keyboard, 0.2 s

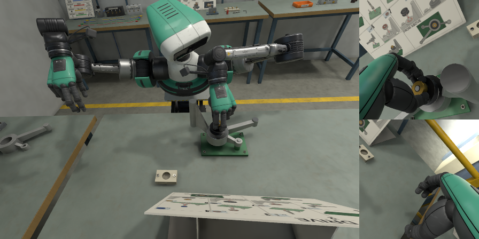R -346 331 465, 0 100 0, 19 0 -98, 62, tips 15 8 124, 24 85 126, 6 86 125, -10 40 66, -21 39 59. L 89 457 450, 1 100 0, -13 0 99, 20, tips 16 -32 124, 24 -63 125, 6 -69 125, -10 -43 56, -22 -41 51. Base. Camera 573, -6 69 72, 100 9 0

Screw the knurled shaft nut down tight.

L> e3 x15
